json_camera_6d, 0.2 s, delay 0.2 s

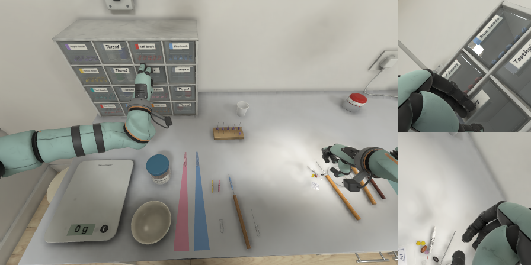R 380 100 485, 16 63 76, -8 -76 64, 7, tips 14 25 91, 15 53 91, 5 37 63. L -156 -180 531, -4 -56 83, 0 83 56, 18, tips 13 -23 104, 18 -54 105, 4 -55 105. Camera 482, 1 -65 -76
{"right": {"position": [0.380, 0.100, 0.485], "rotation": [-0.984, 0.162, 0.074, -0.077, -0.763, 0.642], "gripper": 0.007, "thumb": [0.014, 0.025, 0.091], "index": [0.015, 0.053, 0.091], "middle": [0.005, 0.037, 0.063]}, "left": {"position": [-0.156, -0.180, 0.531], "rotation": [0.999, -0.020, 0.034, -0.002, 0.829, 0.560], "gripper": 0.018, "thumb": [0.013, -0.023, 0.104], "index": [0.018, -0.054, 0.105], "middle": [0.004, -0.055, 0.105]}}

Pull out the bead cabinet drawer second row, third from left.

{"right": {"position": [0.379, 0.099, 0.486], "rotation": [-0.984, 0.162, 0.074, -0.077, -0.762, 0.642], "gripper": 0.007, "thumb": [0.014, 0.025, 0.091], "index": [0.015, 0.054, 0.091], "middle": [0.005, 0.037, 0.063]}, "left": {"position": [-0.156, -0.181, 0.533], "rotation": [0.999, -0.021, 0.034, -0.001, 0.830, 0.558], "gripper": 0.009, "thumb": [0.013, -0.028, 0.104], "index": [0.018, -0.050, 0.105], "middle": [0.004, -0.050, 0.105]}}
